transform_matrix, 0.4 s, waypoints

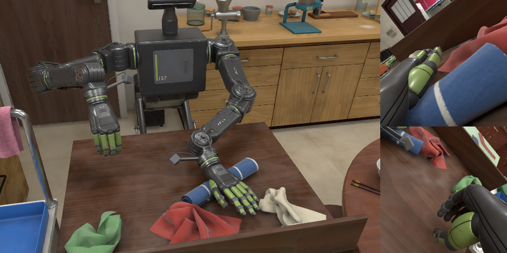R 539 -256 889, 0 0 -100, 96 27 0, 20, tips 15 29 124, 21 64 125, 4 64 125, -13 65 122, -27 67 109. L 743 37 765, 50 6 -87, -80 -36 -48, 29, tips 51 -105 74, 27 -143 97, 4 -154 102, -18 -145 98, -40 -123 85. Base. Camera 1386 -207 1496, -82 18 -54, 20 98 1
right matrix: -0.265 0.964 0.005 0.539 0.964 0.265 -0.003 -0.256 -0.005 0.004 -1.000 0.889; gripper: 0.020; thumb: 0.015 0.029 0.124; index: 0.021 0.064 0.125; middle: 0.004 0.064 0.125; ring: -0.013 0.065 0.122; little: -0.027 0.067 0.109
left matrix: 0.344 -0.798 0.495 0.743 -0.930 -0.362 0.064 0.037 0.128 -0.483 -0.866 0.765; gripper: 0.029; thumb: 0.051 -0.105 0.074; index: 0.027 -0.143 0.097; middle: 0.004 -0.154 0.102; ring: -0.018 -0.145 0.098; little: -0.040 -0.123 0.085
base: 0.000 0.000 0.000

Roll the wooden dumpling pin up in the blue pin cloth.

right matrix: -0.265 0.964 0.004 0.540 0.964 0.265 -0.003 -0.256 -0.004 0.003 -1.000 0.889; middle: 0.004 0.065 0.125; little: -0.028 0.066 0.109
left matrix: 0.342 -0.793 0.505 0.747 -0.931 -0.358 0.069 0.040 0.127 -0.493 -0.861 0.761; gripper: 0.028; middle: 0.004 -0.153 0.102; ring: -0.018 -0.144 0.098; little: -0.040 -0.123 0.084
